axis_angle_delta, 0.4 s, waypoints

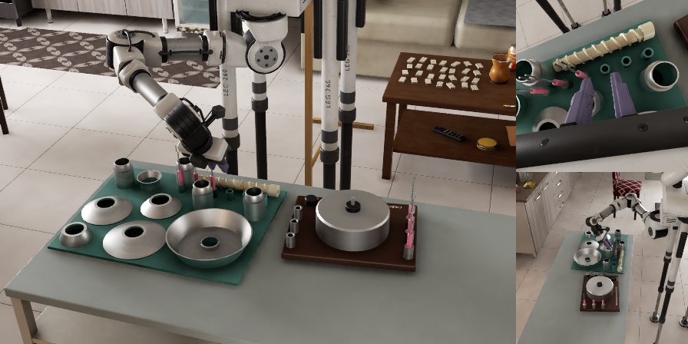R 558 -15 132, -57 9 -82, 15 99 1, 24. Base. Camera 1915 576 1024, -80 -29 -53, -32 95 -4

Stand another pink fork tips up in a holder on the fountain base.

position: -1.4 -3.7 -3.2; rotation: -0.02 -0.01 1.00 8.2
base: 0.0 0.0 0.0
